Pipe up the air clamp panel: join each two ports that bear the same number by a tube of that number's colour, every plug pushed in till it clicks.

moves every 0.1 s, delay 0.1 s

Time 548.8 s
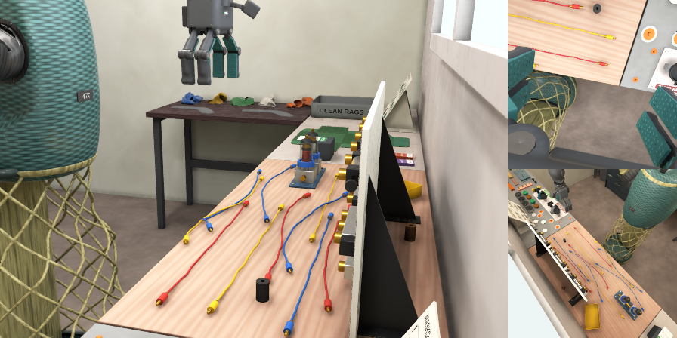C516 R484529487500600500466500406112e375428464

hold
R500500501
R501500504501500500500
R502501509502499499500
R504502515504498498500e501499501
R505502521505497497500e502498503
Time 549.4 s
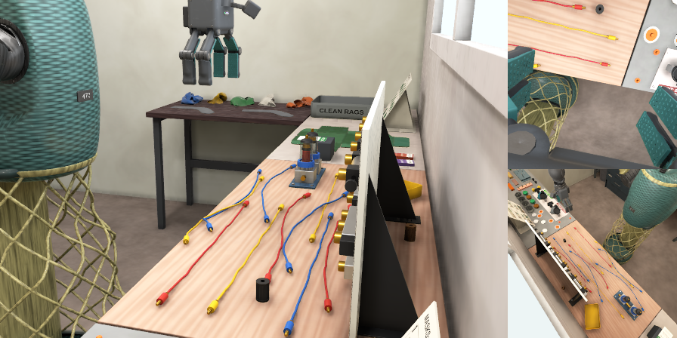C516 R484529488500600501466501406112e375428464

R506502526506497496500e502499502
R507502531508497495500e502500501
R507502535510497494500e503499502
R508502540511496494500e504499502
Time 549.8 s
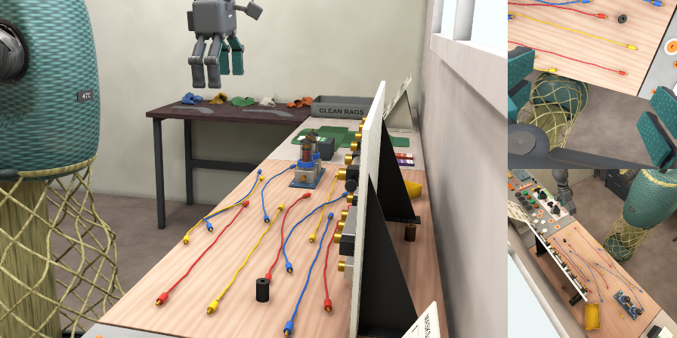C516 R487530498505599509470510405112e376428465

R509500545512496493500e505500502
R509499549513497492500e505500503
R509497551514497491500e505500503
R509496553514498490500e506500502
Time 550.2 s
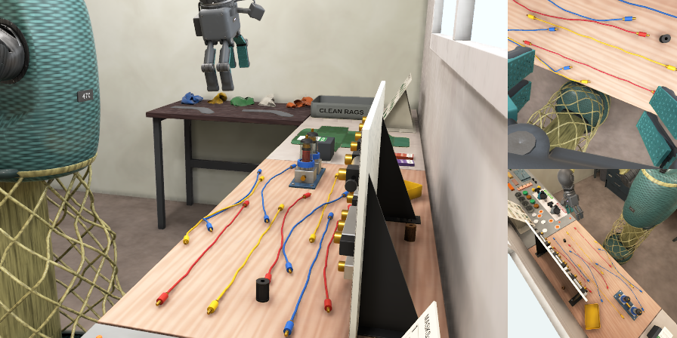C516 R490531516513596526477528407112e379427467

R508494554515499490500e506500502
R508492554515500490500e506500503
R508491553514502489500e507501503
R508491550514504489500e508501503
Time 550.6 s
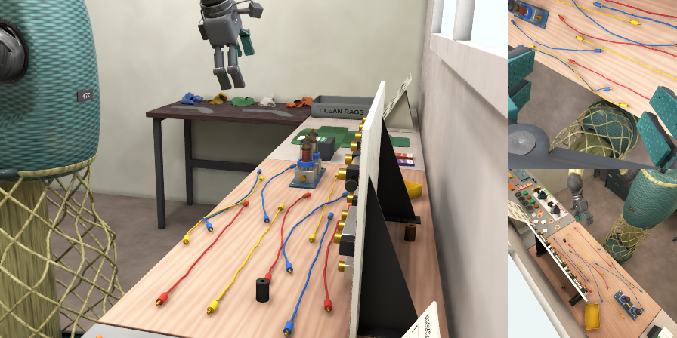C516 R495529542527584548486552416112e382426470

R507491546513505490500e508501503
R506492542512507490500e509501503
R505493538511508490500e509501503
R504495533508510491500
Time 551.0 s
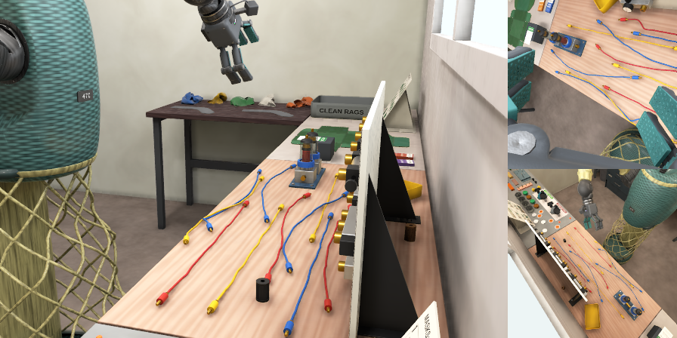C516 R498526561541571558489567426112e386425473

R502498527506512493500
R500501522505513494500e510503503
R498504517503514495500e511503503
R496505513501514498500e511502504
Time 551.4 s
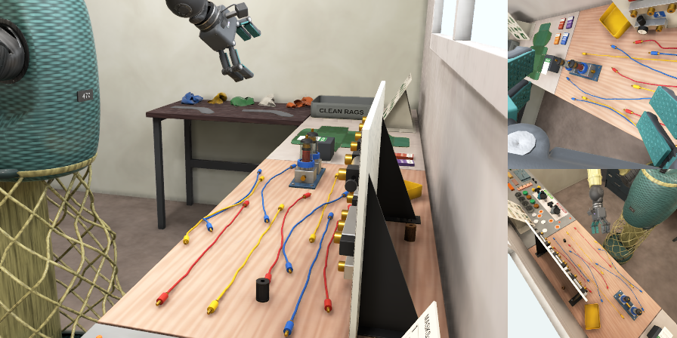C516 R499524575560557556486576437112e391425475

R494502513500513500500e510501505
R492498517498511501500e509498509
R489492522497510501500e507494515
R486487526495509500500e505489520
